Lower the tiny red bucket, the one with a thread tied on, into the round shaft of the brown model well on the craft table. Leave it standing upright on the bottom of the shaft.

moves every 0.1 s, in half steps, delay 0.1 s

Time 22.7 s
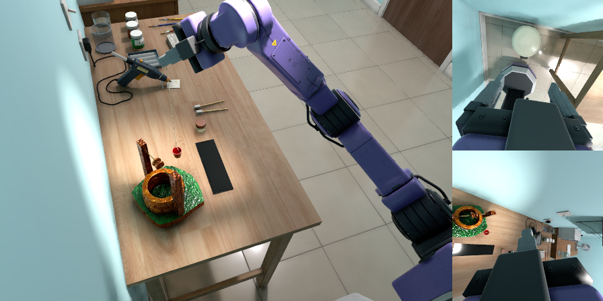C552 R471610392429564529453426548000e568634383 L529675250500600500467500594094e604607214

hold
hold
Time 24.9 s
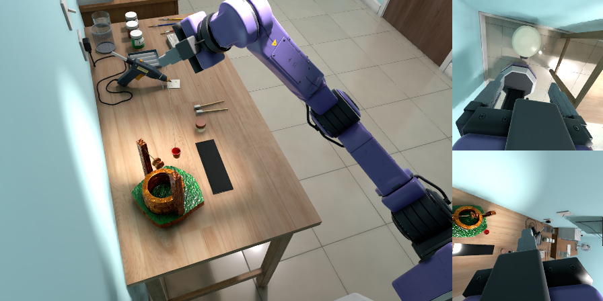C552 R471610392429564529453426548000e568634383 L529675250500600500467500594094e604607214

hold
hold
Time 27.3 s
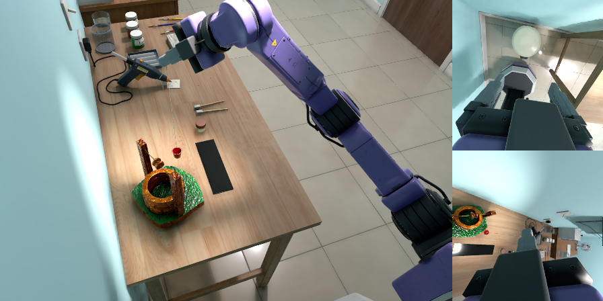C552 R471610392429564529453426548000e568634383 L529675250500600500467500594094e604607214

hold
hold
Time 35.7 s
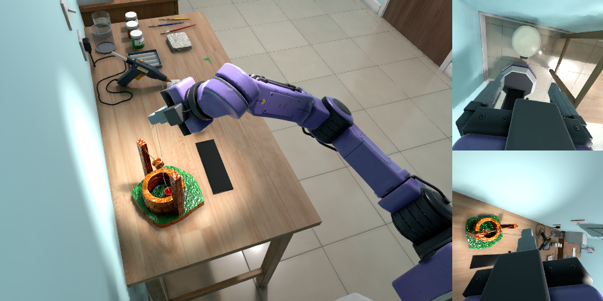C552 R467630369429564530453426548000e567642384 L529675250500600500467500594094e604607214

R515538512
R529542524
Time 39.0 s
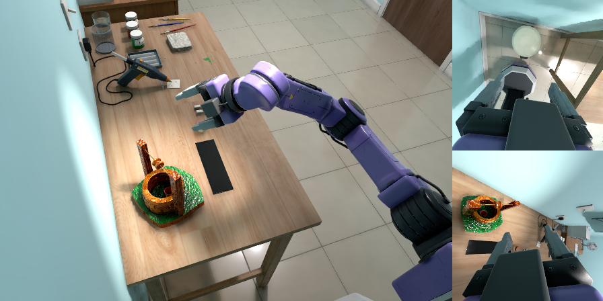C552 R483638384429564530453426548070e583654397 L529675250500600500467500594094e604607214

R501422497
R502448499
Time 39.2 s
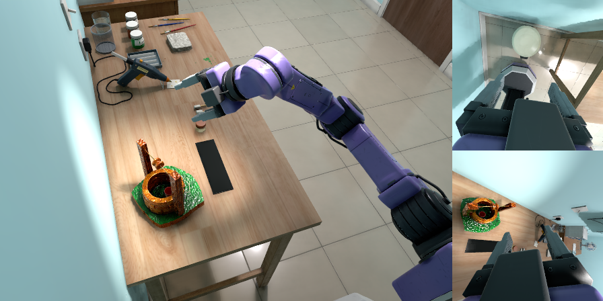C552 R483630384429564530453426548070e580651395 L529675250500600500467500594094e604607214

hold
hold
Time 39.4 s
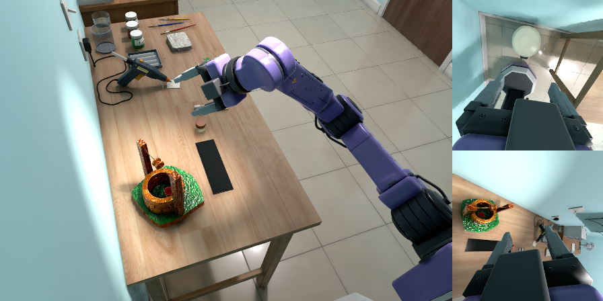C552 R483626384429564530453426548070e578648394 L529675250500600500467500594094e604607214

hold
hold
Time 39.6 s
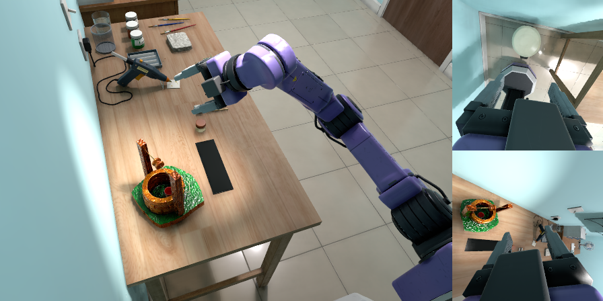C552 R483625384429564530453426548070e578647393 L529675250500600500467500594094e604607214

hold
hold
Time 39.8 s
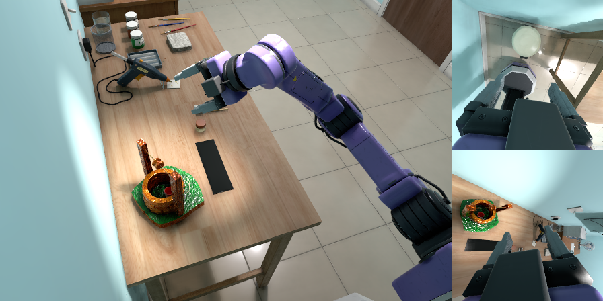C552 R483625384429564530453426548070e578647393 L529675250500600500467500594094e604607214

hold
hold
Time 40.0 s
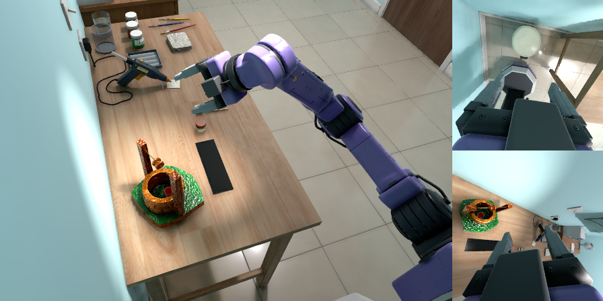C552 R483625384429564530453426548070e578647393 L529675250500600500467500594094e604607214

hold
hold
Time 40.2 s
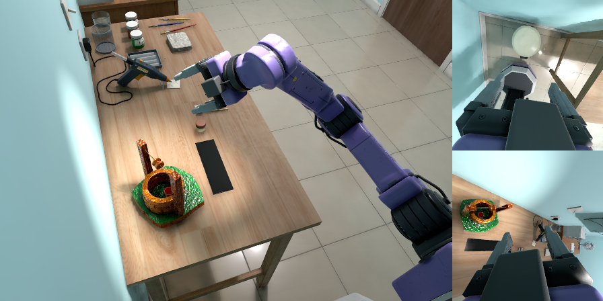C552 R483625384429564530453426548070e578647393 L529675250500600500467500594094e604607214

done
